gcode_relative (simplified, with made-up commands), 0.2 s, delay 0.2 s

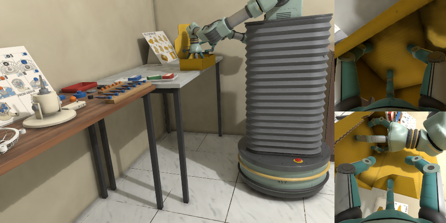R 523 -169 902, 51 81 -28, 55 -6 83, 74, tips 0 -45 146, 39 22 147, -38 22 146. L 542 -40 777, -1 0 -100, 99 -10 -1, 86, tips 0 50 146, 44 -25 147, -44 -26 146. Base. Camera 65 1673 1029, 37 -88 -30, -93 -36 -10

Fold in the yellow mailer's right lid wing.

T1 G91 G1 X19.0 Y4.6 Z-0.2 A0.1 B0.0 C-1.3 S72.2
T1 M100 (middle) -1.1 0.6 -0.1
T2 G91 G1 X0.0 Y0.0 Z0.0 A0.0 B0.0 C0.0 S91.2
T2 M100 (middle) 1.1 0.0 0.8
